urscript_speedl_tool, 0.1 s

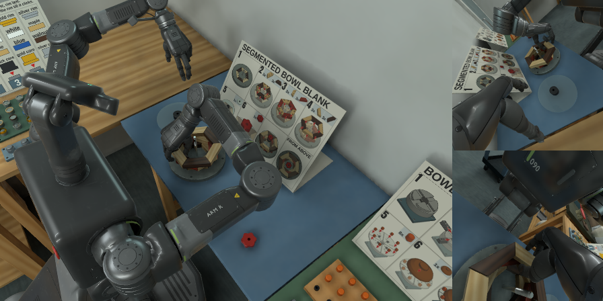R -154 860 650, -5 99 10, -82 2 -57, 20, tips 14 23 124, 15 71 125, 7 44 74, -10 40 66, -22 39 59. L -175 768 957, -1 100 1, -59 -1 81, 96, tips 15 12 123, 23 -104 125, 6 -104 126, -10 -40 66, -21 -39 59. Base. Camera 931, -1 79 61, 100 1 0

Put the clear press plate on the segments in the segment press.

speedl(in_tool([-0.003, 0.004, -0.030, 0.00, 0.00, 0.00]), a=5) # right
rq_move(201) # right
set_thumb([0.000, 0.000, 0.000]) # right
set_index([0.000, 0.000, 0.000]) # right
set_middle([0.000, 0.000, 0.000]) # right
set_ring([0.000, 0.000, 0.000]) # right
set_little([0.000, 0.000, 0.000]) # right
speedl(in_tool([0.011, -0.006, 0.008, 0.01, 0.01, -0.09]), a=5) # left
rq_move(0) # left
set_thumb([-0.001, -0.027, 0.005]) # left
set_index([0.008, 0.034, 0.003]) # left
set_middle([0.000, 0.035, -0.004]) # left
set_ring([0.000, 0.000, 0.000]) # left
set_little([0.000, 0.000, 0.000]) # left
set_base([0.000, 0.000, 0.00])
